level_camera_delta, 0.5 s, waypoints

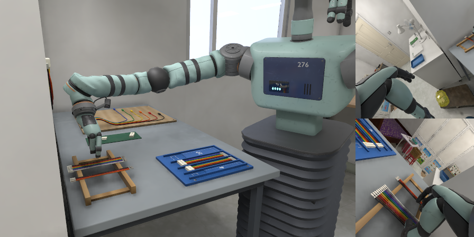R -228 281 662, 0 100 0, 46 0 -89, 27, tips 13 12 91, 13 67 92, 6 36 62. L 291 -56 484, 0 100 0, 68 0 74, 81, tips 13 10 103, 18 -89 104, 3 -90 105. Base. Camera 330, 0 25 97, 100 0 0

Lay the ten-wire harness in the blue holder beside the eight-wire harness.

R501533500500500500501t500500500i500500500m500500500 L500500500 B500500500
